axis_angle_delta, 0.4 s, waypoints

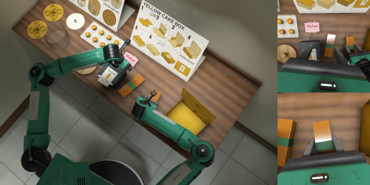R 628 -29 22, 54 -1 -84, -2 -100 -1, 55. L 692 158 201, 24 -9 -97, -34 -94 0, 70. Base. Camera 201 -279 1670, 25 19 -95, 49 -87 -5

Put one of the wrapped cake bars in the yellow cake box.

right position: -0.1 -2.1 8.8; rotation: 0.00 -0.02 1.00 24.9; gripper: 5.0
left position: -2.8 -4.0 -10.6
